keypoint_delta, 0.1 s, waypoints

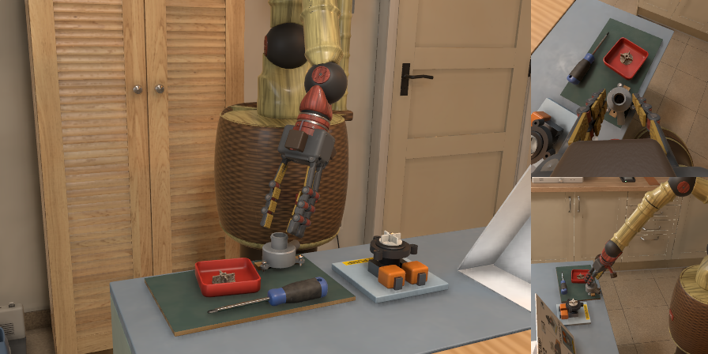R 38 352 1016, -29 88 -38, -80 0 60, 54. Base. Camera 445, 0 26 97, 100 -2 0

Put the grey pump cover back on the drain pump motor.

R494515494491499506511499490 B501499500
